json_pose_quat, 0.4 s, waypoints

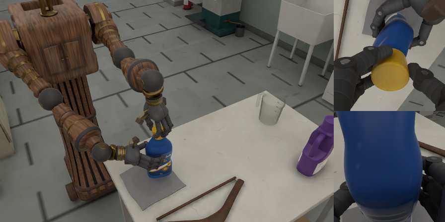R 757 183 161, 28 91 -31, 96 -30 0, 54, tips 0 -39 144, 23 34 146, 0 33 146, -23 31 146. L 760 184 302, 0 4 -100, -95 -31 -1, 41, tips 0 31 144, 23 -5 147, 0 -27 147, -23 -23 146. Camera 1461 -161 1049, -67 37 -64, 50 87 -2
{"right": {"position": [0.757, 0.183, 0.161], "rotation": [0.347, -0.651, -0.482, -0.473], "gripper": 0.054, "thumb": [0.000, -0.039, 0.144], "index": [0.023, 0.034, 0.146], "middle": [0.000, 0.033, 0.146], "ring": [-0.023, 0.031, 0.146]}, "left": {"position": [0.760, 0.184, 0.302], "rotation": [0.015, -0.810, 0.587, 0.011], "gripper": 0.041, "thumb": [0.000, 0.031, 0.144], "index": [0.023, -0.005, 0.147], "middle": [0.000, -0.027, 0.147], "ring": [-0.023, -0.023, 0.146]}}

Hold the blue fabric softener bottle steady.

{"right": {"position": [0.758, 0.180, 0.161], "rotation": [0.347, -0.651, -0.481, -0.474], "gripper": 0.040, "thumb": [0.000, -0.007, 0.135], "index": [0.023, 0.015, 0.142], "middle": [0.000, 0.014, 0.142], "ring": [-0.023, 0.013, 0.142]}, "left": {"position": [0.756, 0.180, 0.304], "rotation": [0.018, -0.523, 0.852, 0.003], "gripper": 0.027, "thumb": [0.000, 0.002, 0.133], "index": [0.023, 0.001, 0.144], "middle": [0.000, -0.006, 0.140], "ring": [-0.023, -0.002, 0.139]}}
